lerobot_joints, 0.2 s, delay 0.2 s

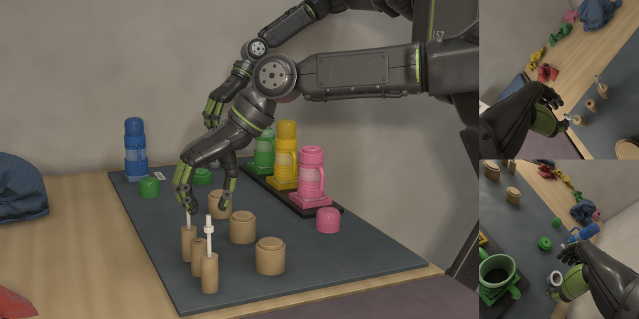R joints 31 93 -61 97 108 -24 -27, 401 -492 127, 0 0 -100, 95 30 0, 63, tips 15 8 125, 21 86 126, 4 86 125, -12 86 121, -28 88 109. L joints 74 26 -84 66 -118 49 -153, 655 117 160, 1 -1 -100, -94 34 -1, 29, tips 15 -24 125, 21 -69 126, 4 -69 126, -13 -69 122, -28 -71 109. Torso joints 460. Base. Camera 903 904 470, -34 -90 -28, -93 36 -1
{"right_j1.pos": 30.6, "right_j2.pos": 92.8, "right_j3.pos": -60.8, "right_j4.pos": 96.6, "right_j5.pos": 107.5, "right_j6.pos": -24.3, "right_j7.pos": -27.2, "right_grip.pos": 66, "right_thumb_x.pos": 14.9, "right_thumb_y.pos": 7.9, "right_thumb_z.pos": 124.5, "right_index_x.pos": 21.1, "right_index_y.pos": 86.0, "right_index_z.pos": 125.7, "right_middle_x.pos": 3.7, "right_middle_y.pos": 86.0, "right_middle_z.pos": 125.3, "right_ring_x.pos": -12.1, "right_ring_y.pos": 86.1, "right_ring_z.pos": 121.3, "right_little_x.pos": -27.6, "right_little_y.pos": 88.0, "right_little_z.pos": 109.2, "left_j1.pos": 74.4, "left_j2.pos": 26.5, "left_j3.pos": -83.9, "left_j4.pos": 66.4, "left_j5.pos": -117.9, "left_j6.pos": 48.5, "left_j7.pos": -153.5, "left_grip.pos": 31, "left_thumb_x.pos": 15.1, "left_thumb_y.pos": -24.4, "left_thumb_z.pos": 124.8, "left_index_x.pos": 20.8, "left_index_y.pos": -68.7, "left_index_z.pos": 125.7, "left_middle_x.pos": 4.2, "left_middle_y.pos": -69.1, "left_middle_z.pos": 125.8, "left_ring_x.pos": -12.7, "left_ring_y.pos": -69.0, "left_ring_z.pos": 122.0, "left_little_x.pos": -27.6, "left_little_y.pos": -71.5, "left_little_z.pos": 109.4, "t1.pos": 460.3, "forward.pos": 0.0, "left.pos": 0.0, "turn_left.pos": 0.0}

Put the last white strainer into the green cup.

{"right_j1.pos": 29.8, "right_j2.pos": 83.1, "right_j3.pos": -60.4, "right_j4.pos": 83.5, "right_j5.pos": 103.1, "right_j6.pos": -23.1, "right_j7.pos": -24.0, "right_grip.pos": 66, "right_thumb_x.pos": 15.0, "right_thumb_y.pos": 8.1, "right_thumb_z.pos": 124.6, "right_index_x.pos": 21.2, "right_index_y.pos": 86.1, "right_index_z.pos": 125.7, "right_middle_x.pos": 3.8, "right_middle_y.pos": 86.2, "right_middle_z.pos": 125.3, "right_ring_x.pos": -12.1, "right_ring_y.pos": 86.2, "right_ring_z.pos": 121.3, "right_little_x.pos": -27.5, "right_little_y.pos": 88.4, "right_little_z.pos": 109.1, "left_j1.pos": 74.4, "left_j2.pos": 26.6, "left_j3.pos": -83.9, "left_j4.pos": 66.6, "left_j5.pos": -117.9, "left_j6.pos": 48.5, "left_j7.pos": -153.4, "left_grip.pos": 31, "left_thumb_x.pos": 15.3, "left_thumb_y.pos": -24.3, "left_thumb_z.pos": 124.8, "left_index_x.pos": 20.8, "left_index_y.pos": -68.8, "left_index_z.pos": 125.7, "left_middle_x.pos": 4.3, "left_middle_y.pos": -69.1, "left_middle_z.pos": 125.7, "left_ring_x.pos": -12.7, "left_ring_y.pos": -69.1, "left_ring_z.pos": 121.9, "left_little_x.pos": -27.6, "left_little_y.pos": -71.6, "left_little_z.pos": 109.4, "t1.pos": 460.4, "forward.pos": -0.1, "left.pos": 0.0, "turn_left.pos": 0.0}
